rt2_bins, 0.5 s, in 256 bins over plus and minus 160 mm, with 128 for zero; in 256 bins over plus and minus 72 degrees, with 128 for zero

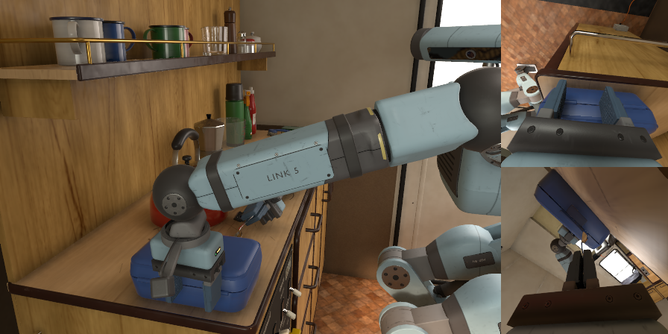R 587 427 863, 9 99 -12, -58 -5 -81, 3. L 608 699 849, 0 -11 -99, 100 -7 0, 56. Camera 381 1182 1212, 25 -92 -29, -96 -27 0

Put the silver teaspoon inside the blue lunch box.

0 128 129 128 128 128 128 254 128 126 128 128 128 128 104
